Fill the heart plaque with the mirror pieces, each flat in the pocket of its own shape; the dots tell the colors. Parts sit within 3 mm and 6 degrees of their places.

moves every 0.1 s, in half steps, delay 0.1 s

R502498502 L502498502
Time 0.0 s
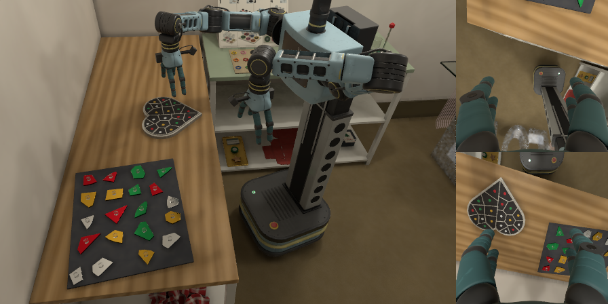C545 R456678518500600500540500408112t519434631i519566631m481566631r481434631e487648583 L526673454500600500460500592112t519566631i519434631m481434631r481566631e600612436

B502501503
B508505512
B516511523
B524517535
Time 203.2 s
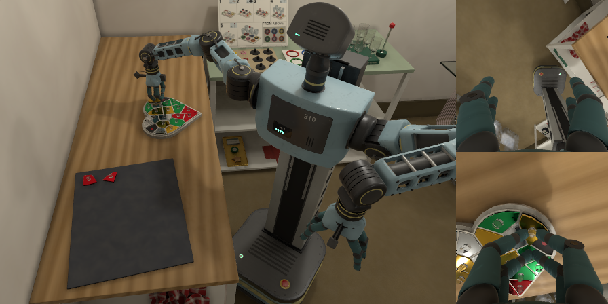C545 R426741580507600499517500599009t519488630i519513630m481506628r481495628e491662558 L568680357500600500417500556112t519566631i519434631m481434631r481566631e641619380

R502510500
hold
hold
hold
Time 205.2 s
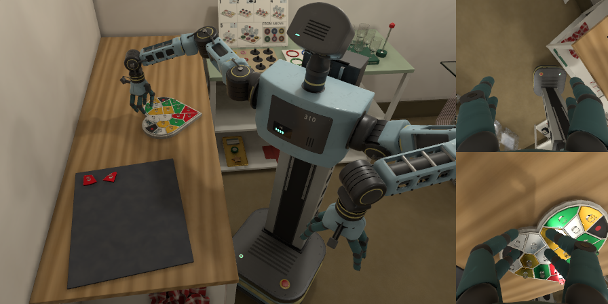C545 R413733545506600497546499589040t519472631i519528631m481528631r481472631e483657554 L568680357500600500417500556112t519566631i519434631m481434631r481566631e641619380

R448496339498540500500e426512454
R448498339498540500500e425518446
R446496339498540502500
R446496339500540502500
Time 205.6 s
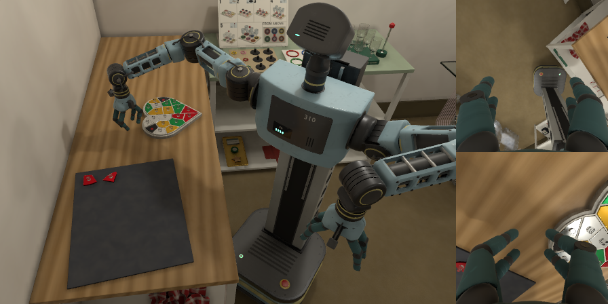C545 R404733517506600496566499575040t519472631i519528631m481528631r481472631e470659545 L568680357500600500417500556112t519566631i519434631m481434631r481566631e641619380

R446496339498540502500
R448498341498540500500
R446498341498540502500
R446500341500540502500
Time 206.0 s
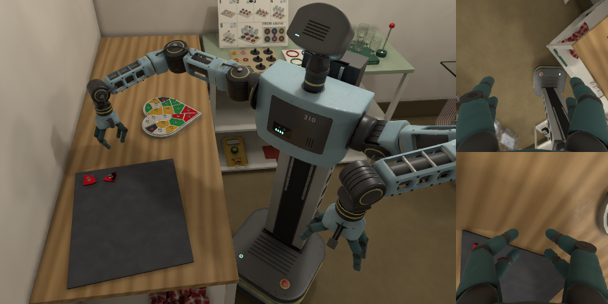C545 R395732492505600495580499560040t519472631i519528631m481528631r481472631e460661533 L568680357500600500417500556112t519566631i519434631m481434631r481566631e641619380

R448514345500540502500
R450528355500538502500
R458534378500532502500e471526358
R467530404500524504500e483522373
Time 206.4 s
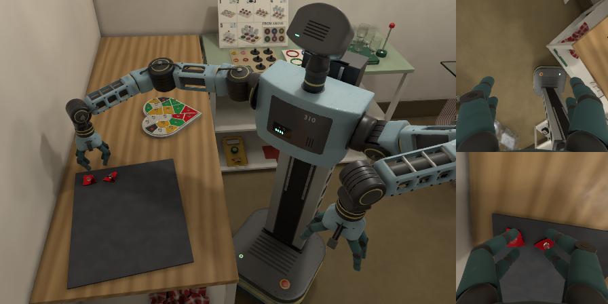C545 R385735466504600494592499540040t519472631i519528631m481528631r481472631e449666510 L568680356500600500417500556112t519566631i519434631m481434631r481566631e641619380

R477520439500516504500
R488514467
R495512488500504504500
R498508498
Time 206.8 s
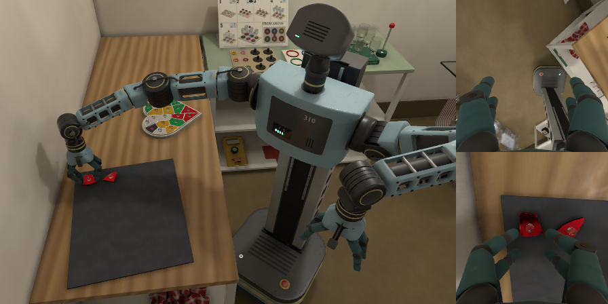C545 R382740455503600493595499531040t519472631i519528631m481528631r481472631e447669492 L568680356500600500417500556112t519566631i519434631m481434631r481566631e641619380

R500504500
hold
hold
R504498502500500500500
hold
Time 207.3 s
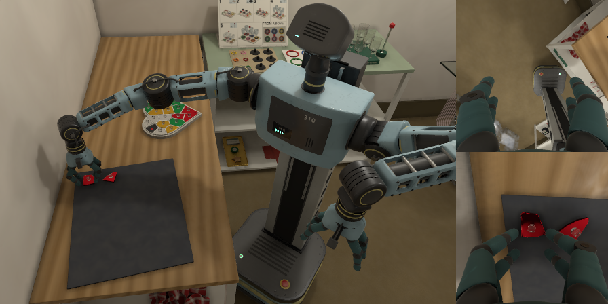C545 R381741455502600493595500531040t519472631i519528631m481528631r481472631e448670491 L568680357500600500417500556112t519566631i519434631m481434631r481566631e641619380

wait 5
R502512500t500513499i500489500m500489500r500512500
R500524500
R500524500t500513500i500489500m500488500r500512500
R502514500t500505500i500489500m500489500r500511500
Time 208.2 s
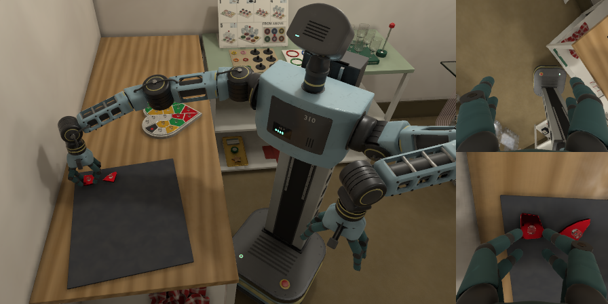C545 R381743455502600493595500531024t519481631i519522631m481522631r481479631e448671490 L568680357500600500417500556112t519566631i519434631m481434631r481566631e641619380

Rt500504500i500496500m500495500r500505500
Rt500503500i500496500m500495500r500505500
Rt500503499i500496498m500497498r500504498
Rt500507497i500489496m500490496r500510496
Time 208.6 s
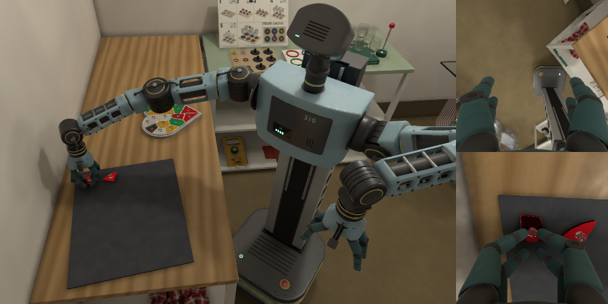C545 R381744455502600493595500531012t519487631i519515631m481512631r481488631e448672488 L568680357500600500417500556112t519566631i519434631m481434631r481566631e641619380

Rt500511495i500482492m500484493r500516492
Rt500512495i500481492m500486493r500515493
Rt500512495m500488494
Rr500512494
hold
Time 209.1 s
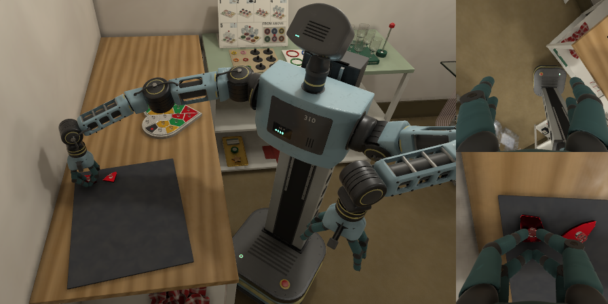C545 R381745455502600493595500531009t519488630i519513630m481506628r481495628e448672488 L568680357500600500417500556112t519566631i519434631m481434631r481566631e641619380

hold
R504494500
R504486502
R506466504500502500500
R509450513500506500500
R520446531500514500500
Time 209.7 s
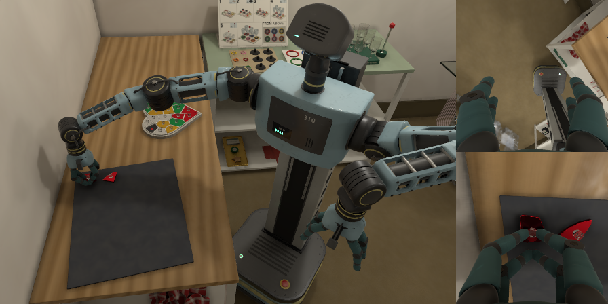C545 R381742455502600494595500530009t519488630i519513631m481506628r481495628e448671490 L568680356500600500417500556112t519566631i519434631m481434631r481566631e641619380

R533456554500524500500
R549468587500538500500
R564476612498550500500
R575484630498558498500
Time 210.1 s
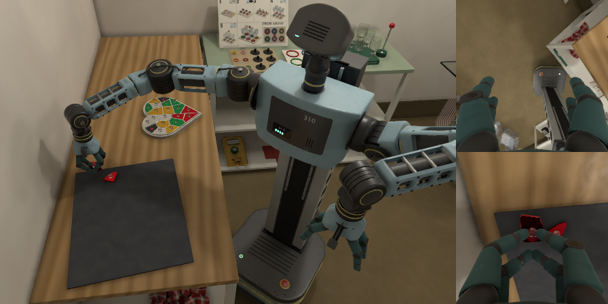C545 R387735465500600494599501514009t519488630i519513631m481506628r481495628e449665507 L568680356500600500417500556112t519566631i519434631m481434631r481566631e641619380

R581488638498562498500
R583492643500564498500
R582494645500564498500
R582494647500564496500e599476605
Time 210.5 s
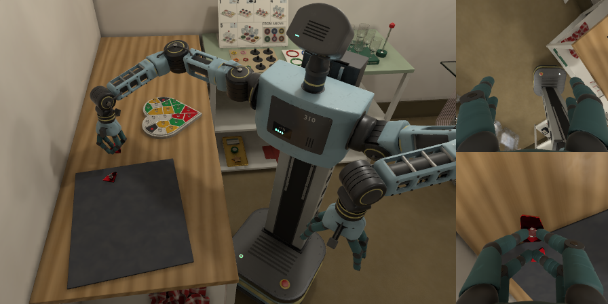C545 R400733489497600493597502477009t519488630i519513631m481506628r481495628e460661534 L568680357500600500417500556112t519566631i519434631m481434631r481566631e641619380

R582496649500564496500e607480594
R580504644498564496500e610482580
R577514638498560498500e603486564
R566520618500550498500
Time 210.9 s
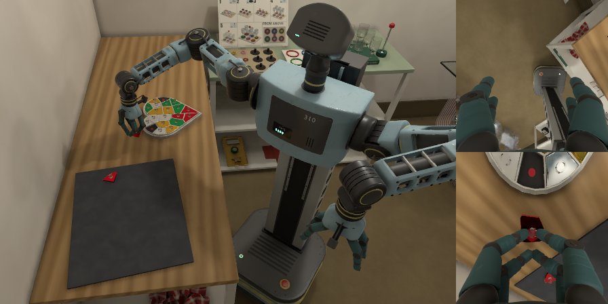C545 R413733514495600494582501443009t519488630i519513631m481506628r481495628e478657551 L568680357500600500417500556112t519566631i519434631m481434631r481566631e641619380

R553524593500540498500
R537524562500526498500
R522522537500516498500
R511516517
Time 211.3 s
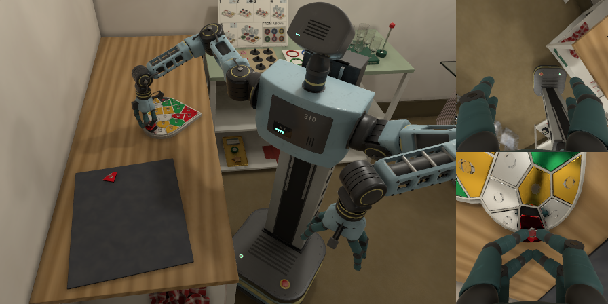C545 R422738529494600495567500425009t519488630i519513631m481506628r481495628e492655558 L568680357500600500417500556112t519566631i519434631m481434631r481566631e641619380

R506510506
R502504502
R502502500502500500500
R502500500
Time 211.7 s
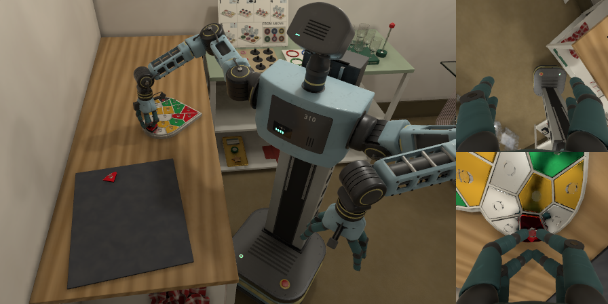C545 R422739530495600495566500425009t519488630i519513631m481506628r481495628e492655558 L568680357500600500417500556112t519566631i519434631m481434631r481566631e641619380

hold
hold
R500502500500502500500
R500508500500504500500
R500510500
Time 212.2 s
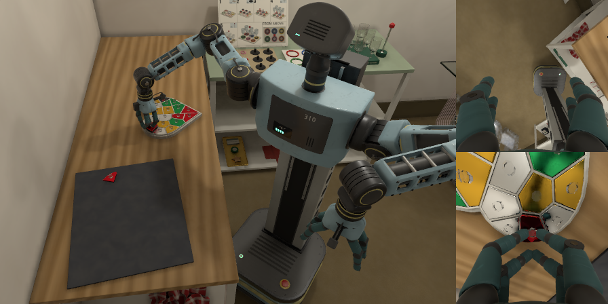C545 R422740530495600496565500424009t519488630i519513631m481506628r481495628e491655557 L568680357500600500417500556112t519566631i519434631m481434631r481566631e641619380

R502512500
R502512500
R502510502
R502506502
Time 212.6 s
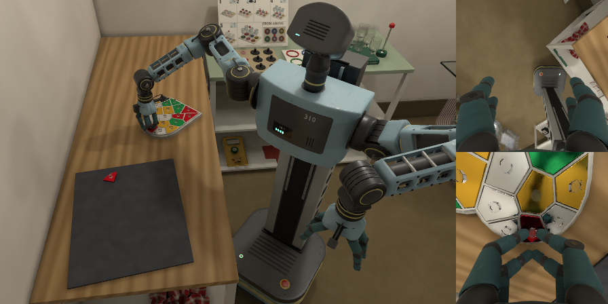C545 R422742530495600496564500423009t519488630i519513631m481506628r481495628e490655557 L568680357500600500417500556112t519566631i519434631m481434631r481566631e641619380

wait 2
R502498500t500509497i500486494m500491496r500509496
R502496500t500503499i500495499m500497499r500503499
R502492500t500499500i500501500m500501500r500499500
R502488500t500497500i500503500m500503500r500497500e506502502
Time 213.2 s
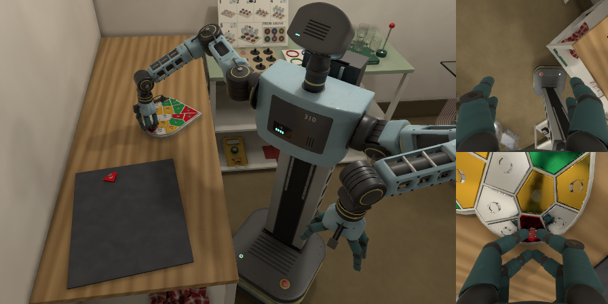C545 R422742530495600496564500423010t519488631i519514631m481507629r481494629e490655557 L568680357500600500417500556112t519566631i519434631m481434631r481566631e641619380

R502482500t500495500i500505500m500505500r500495500e512502505
R502476500t500484500i500516500m500517502r500482502
R500468496500502500500t500486500i500513500m500518502r500482502
R497464488500504500500t500491500i500508500r500485502
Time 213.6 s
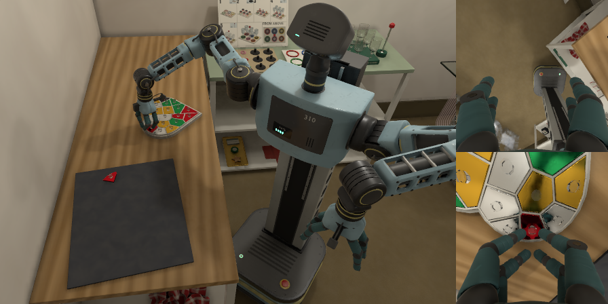C545 R422740530495600496564500423023t519481631i519520631m481513629r481488629e491655558 L568680357500600500417500556112t519566631i519434631m481434631r481566631e641619380

R488468467500508500500m500508501r500491501
R477476441498514500500
R463482406498522500500m500503500e439506473
R452488379500528500500e420516460
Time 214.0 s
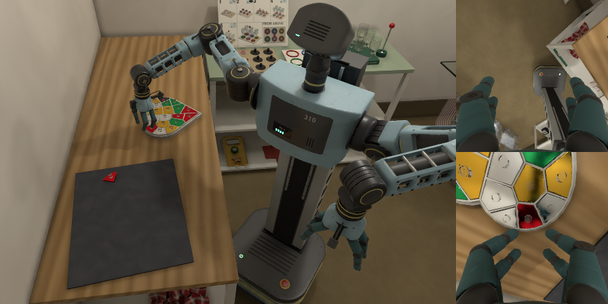C545 R419734523495600496560500420040t519472631i519528631m481527631r481472631e486654555 L568680357500600500417500556112t519566631i519434631m481434631r481566631e641619380

R443490361500532500500m500501500e407520445
R442492351500536502500e396522426
R440494345500536502500e398524414
R440498345500536502500
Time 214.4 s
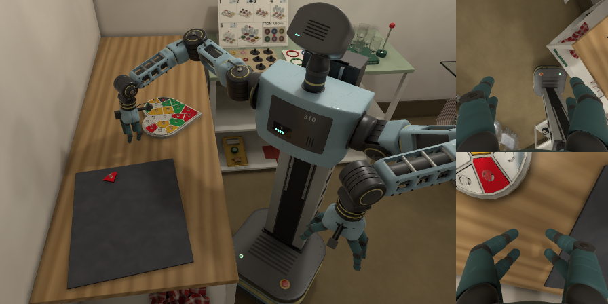C545 R409733499494600497543500410040t519472631i519528631m481528631r481472631e469658544 L568680357500600500417500556112t519566631i519434631m481434631r481566631e641619380

R442512349498536502500
R446526357498534502500
R456532380500530502500
R465528404500522502500
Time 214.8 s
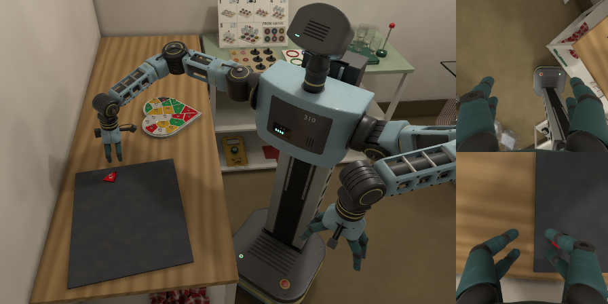C545 R400735476494600498525500403040t519472631i519528631m481528631r481472631e457662529 L568680357500600500417500556112t519566631i519434631m481434631r481566631e641619380

R479522439500514504500
R488516465498508504500
R497512488
R500508496
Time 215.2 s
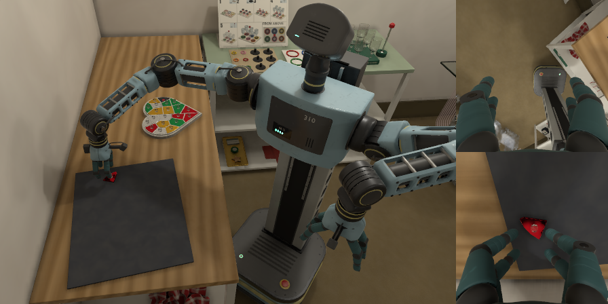C545 R395740463494600499514500401040t519472631i519528631m481528631r481472631e451665516 L568680356500600500417500556112t519566631i519434631m481434631r481566631e641619380

hold
hold
hold
R502498502
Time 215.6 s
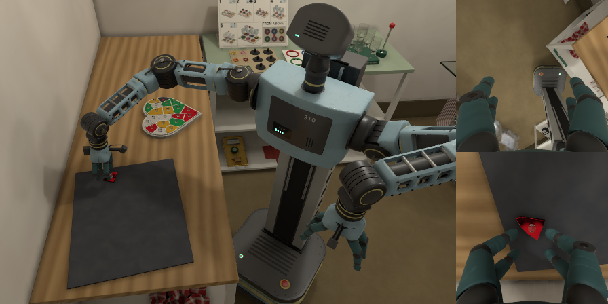C545 R394741462493600499514500401040t519472631i519528631m481528631r481472631e451666516 L568680357500600500417500556112t519566631i519434631m481434631r481566631e641619380

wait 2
R500512502t500512500i500488500m500488500r500513500
R500526502
R500526502t500512500i500488500m500488500r500513500
R502516500t500505500i500492500m500489500
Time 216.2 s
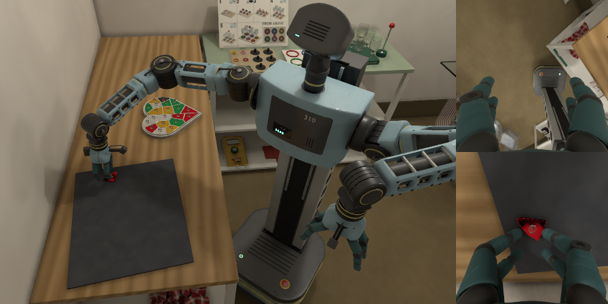C545 R394743463493600499514500401021t519482631i519519631m481519631r481482632e451666515 L568680357500600500417500556112t519566631i519434631m481434631r481566631e641619380

Rt500505500i500494500m500495500r500506500
Rt500505500i500495500m500495500
Rt500504498i500493497m500494497r500508497
Rt500508496i500486493m500488494r500513493
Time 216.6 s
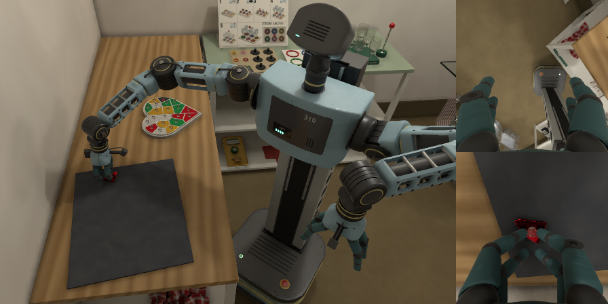C545 R394744463493600498514499401011t519487631i519514632m481512631r481489631e451667515 L568680357500600500417500556112t519566631i519434631m481434631r481566631e641619380

Rt500511494i500481490m500485492r500517491
hold
Rt500512495i500481492m500488494
hold
hold
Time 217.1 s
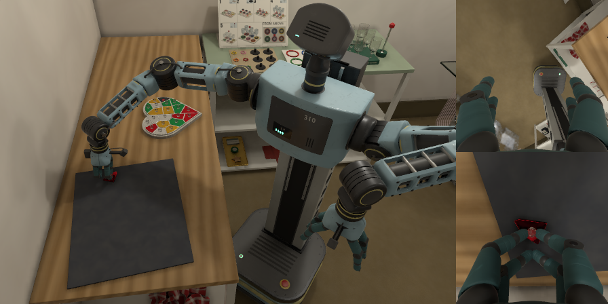C545 R394745463493600499514500401009t519488630i519513630m481506628r481495628e451667515 L568680356500600500417500556112t519566631i519434631m481434631r481566631e641619380

R502494500
R502486502
R502466506502502500500
R505450514
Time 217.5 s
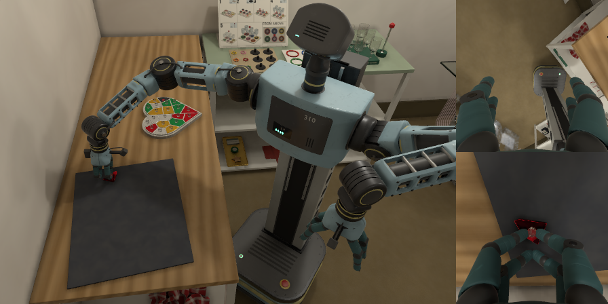C545 R394744463493600499514500401009t519488630i519513631m481506628r481495628e451666515 L568680357500600500417500556112t519566631i519434631m481434631r481566631e641619380

R510448535500506500500
R519456561500512500500
R527468598500518500500
R533476626500522500500
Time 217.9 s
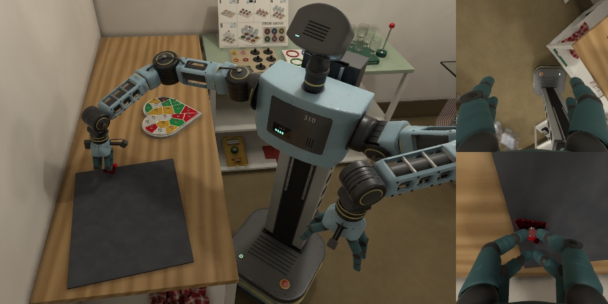C545 R396736470492600499509500400009t519488630i519513631m481506628r481495628e454663525 L568680356500600500417500556112t519566631i519434631m481434631r481566631e641619380

R538484648500526498500e563476601
R542488658500528498500e573476596
R544492661500530498500e581482590
R543494663500530498500e582482578
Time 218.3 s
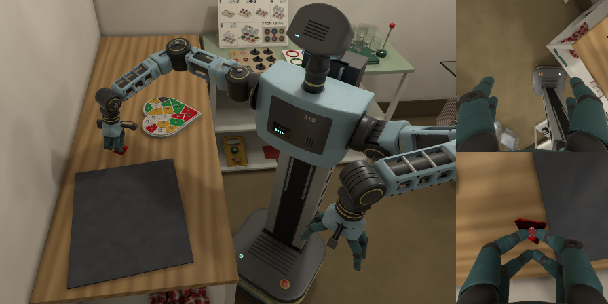C545 R401733491492600500496500400008t519488630i519513631m481506628r481495628e463659538 L568680357500600500417500556112t519566631i519434631m481434631r481566631e641619380

R543496663500530498500e584480569
R543498663500530498500e583482558
R543498663500530500500e583484550
R545498663502530500500e578492542
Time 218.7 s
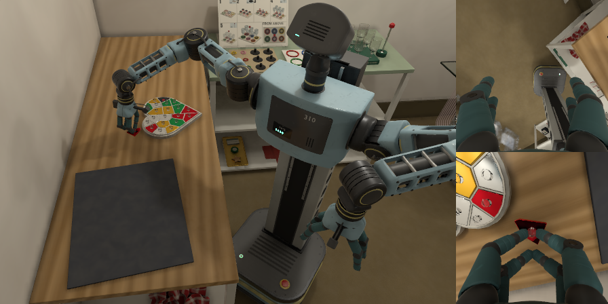C545 R408732519493600501478499402008t519488630i519513631m481506628r481495628e478656551 L568680357500600500417500556112t519566631i519434631m481434631r481566631e641619380

R545496663502530500500e572490534
R545498663502530498500e563496525
R545498663500530498500e557502521
R546500661500530500500e547506517
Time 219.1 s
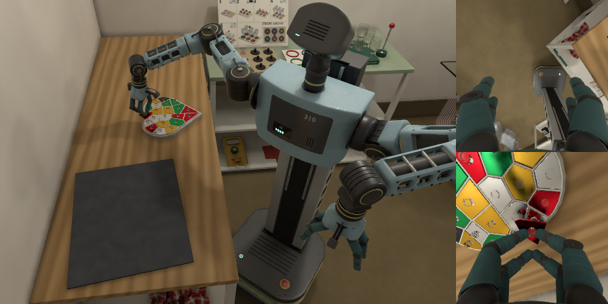C545 R417732551494600502459500409008t519488630i519513631m481506628r481495628e494655558 L568680357500600500417500556112t519566631i519434631m481434631r481566631e641619380

R544506657502528500500e533512512
R542514648502528500500
R535520626502524500500
R527522598502518500500
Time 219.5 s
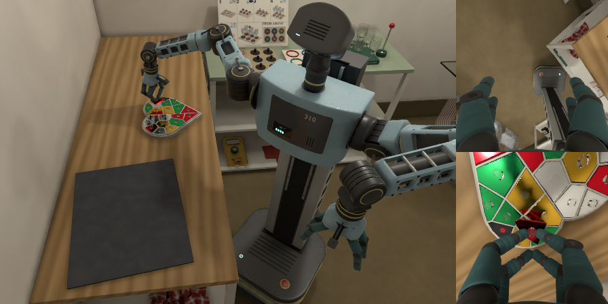C545 R423733575494600503446499416008t519488630i519513631m481506628r481495628e498657560 L568680357500600500417500556112t519566631i519434631m481434631r481566631e641619380

R519522563502512500500
R510520537
R505516514
R502510504
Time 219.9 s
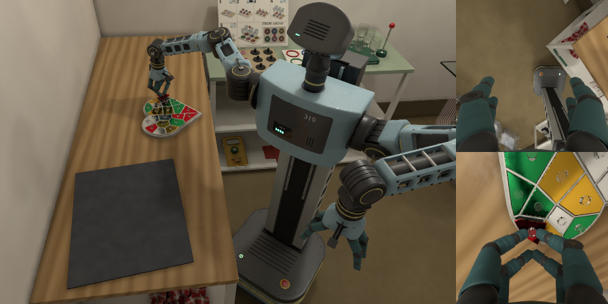C545 R427738589495600503438499421008t519488630i519513631m481506628r481495628e498660560 L568680357500600500417500556112t519566631i519434631m481434631r481566631e641619380

R502504500
hold
hold
hold
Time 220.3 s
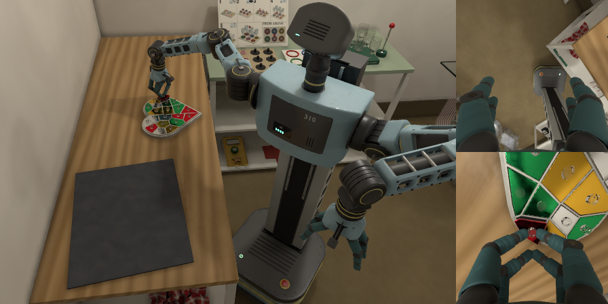C545 R427739589495600504438500421008t519488630i519513631m481506628r481495628e497660560 L568680357500600500417500556112t519566631i519434631m481434631r481566631e641619380

hold
hold
R500500498
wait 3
R502502500
R502506498t500511496i500480490
